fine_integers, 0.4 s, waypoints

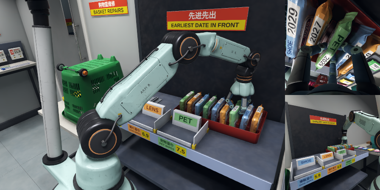R 562 -247 82, 0 0 -100, 4 -100 0, 22, tips 0 -21 147, 15 9 146, -15 10 145. Base. Camera -287 -429 556, 66 62 -43, 65 -75 -8
56217,-24728,8155,-31406,-558,-32,2201,0,-2149,14652,1463,949,14550,-1512,993,14507,0,0,0

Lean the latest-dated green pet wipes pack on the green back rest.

56065,-24659,16846,-31406,-693,-42,2175,0,-1958,14566,1528,872,14543,-1608,910,14518,-22,11,0
